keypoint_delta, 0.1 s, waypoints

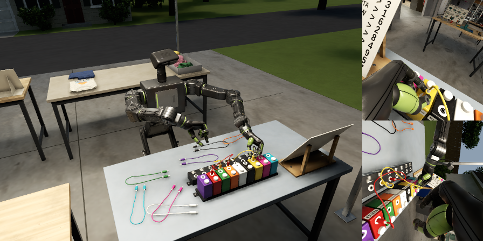R 86 684 998, 49 72 -50, 71 0 70, 12, tips 15 28 124, 15 66 125, 7 43 74, -10 40 66, -22 39 59. L 355 810 1038, -29 60 -75, -93 1 37, 0, tips 16 -35 124, 16 -55 125, 6 -44 71, -9 -40 63, -21 -39 57. Base. Camera 935, -2 49 87, 100 4 0

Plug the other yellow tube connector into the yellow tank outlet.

R500501498505501506498500500t500500499i500500500m500500500r500501500l501500499 L498512502496499500504499497t504460477i508536476m500500497r500500498l501499497 B500500500
